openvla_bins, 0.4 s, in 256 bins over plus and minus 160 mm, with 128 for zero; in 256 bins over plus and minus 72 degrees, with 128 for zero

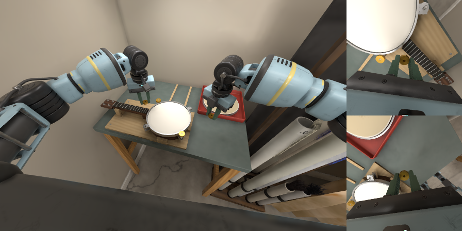R 169 -3 528, -1 66 75, 63 59 -51, 25. L -139 -72 597, -1 66 75, -97 18 -17, 24. Base. Camera 501, 0 -66 -75

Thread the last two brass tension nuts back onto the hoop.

92 93 152 129 86 80 34 128 166 93 128 83 78 33 128 128 128
